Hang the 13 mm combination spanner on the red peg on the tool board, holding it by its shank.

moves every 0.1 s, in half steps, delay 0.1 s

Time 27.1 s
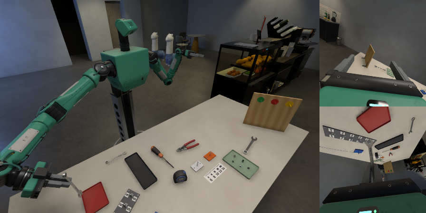C533 R413635329579558519476500597009e351609412 L589580581577507437440478423110e517660642

B536524564
B539527571
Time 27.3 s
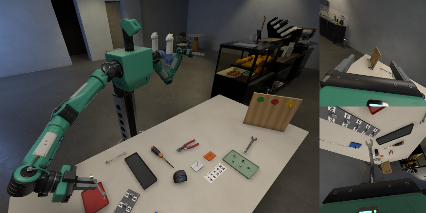C533 R441635327577558526468499595009e371609405 L595580594583507444447478418110e518660648

B542529576
B544531579
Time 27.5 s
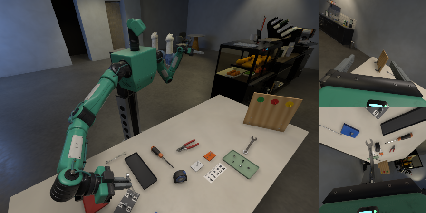C533 R476635329574558534458499591009e397609400 L600580611588507453456478413110e518660656

B546532582
B547532584
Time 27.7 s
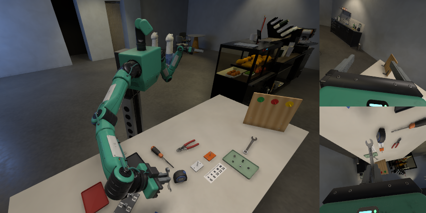C533 R514635336569558543448499585009e426609396 L604580630593507464466478409110e517660664

B547532584
B546532583
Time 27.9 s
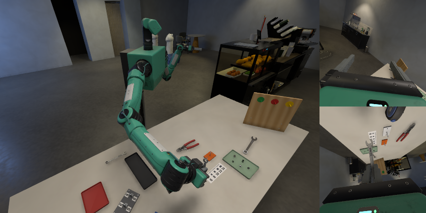C533 R553635347563558551438499578009e458609396 L606580650597507475478478405110e515660673

B545532582
B544530579
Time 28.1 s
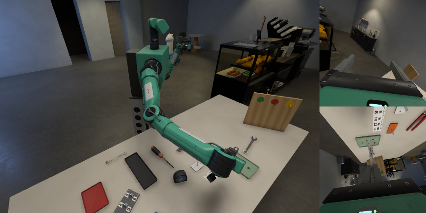C533 R589635362557558558429499570009e489609400 L605580670599507487489478403110e512660682

B542528574
B539526569
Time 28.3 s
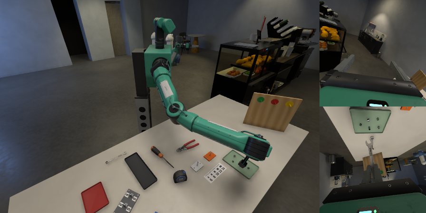C533 R621635381550558564421499561009e518609407 L602580688600507499500478403110e508660690

B536524564
B532521557
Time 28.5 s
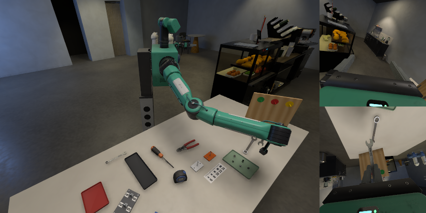C533 R647635400543558569415499553009e543609416 L598580704599507509510478403110e504660697

B527518548
B522515539
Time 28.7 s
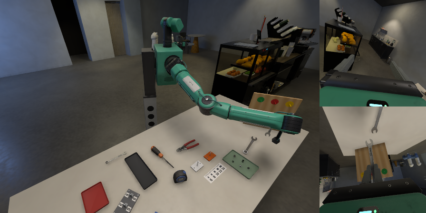C533 R667635418537558572411499546009e563609426 L593580716598507517518478404110e500660702

B518511531
B513507522
